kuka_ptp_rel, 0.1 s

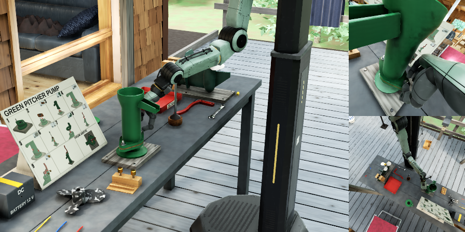R joints -65 6 77 -21 -48 56, 343 489 858, -9 22 -97, 92 39 1, 10, tips 22 35 129, 23 77 130, 8 52 90, -13 48 79. Torso joints 843. Base. Camera -607 2273 1761, 38 -84 -38, -91 -41 1

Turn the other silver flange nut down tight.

GRIP(4.2)
SET_index({index_x 0.0, index_y -1.0, index_z 0.0})
